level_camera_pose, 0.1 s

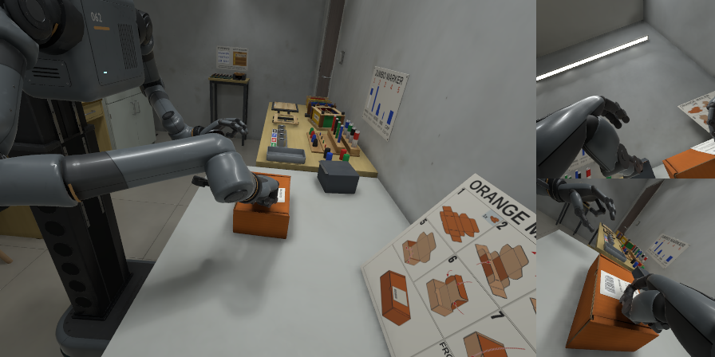R 10 379 546, 14 96 24, 46 -28 84, 0, tips 35 77 94, 29 100 123, 6 40 65, -13 37 59. L -77 297 803, 86 36 -36, -41 91 -5, 62, tips 17 -7 124, 27 -86 125, 6 -86 125, -13 -40 67. Base. Camera 1249, 4 47 88, 100 -8 0
R502595387514596524546472584000t500500500i500500500m500500500r500500500 L481574451586536464459591495062t500500500i500500500m500500500r500500500 B500500500

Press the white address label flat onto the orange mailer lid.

R501602387509598518545480587000i499492502m500501500 L482574454586537465459591495063
